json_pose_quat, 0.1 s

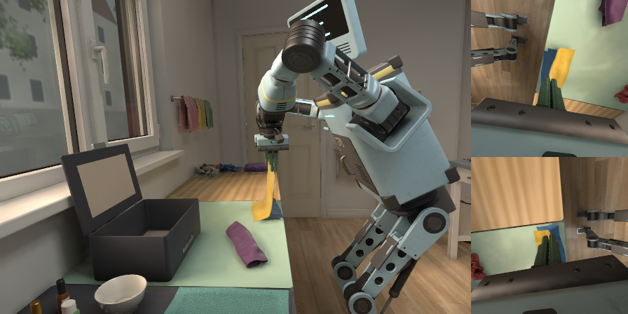R 410 -125 189, 2 -17 -98, -100 -9 0, 2. L 387 107 198, 0 -19 -98, 100 3 -1, 2. Base. Camera 396 1146 389, 12 -98 -14, -99 -12 -5
{"right": {"position": [0.410, -0.125, 0.189], "rotation": [0.059, 0.737, -0.670, 0.065], "gripper": 0.002}, "left": {"position": [0.387, 0.107, 0.198], "rotation": [0.064, 0.693, 0.714, -0.069], "gripper": 0.002}, "base": [0.000, 0.000, 0.000]}

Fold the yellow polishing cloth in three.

{"right": {"position": [0.409, -0.132, 0.197], "rotation": [0.061, 0.737, -0.671, 0.064], "gripper": 0.000}, "left": {"position": [0.384, 0.101, 0.207], "rotation": [0.072, 0.732, 0.672, -0.086]}}
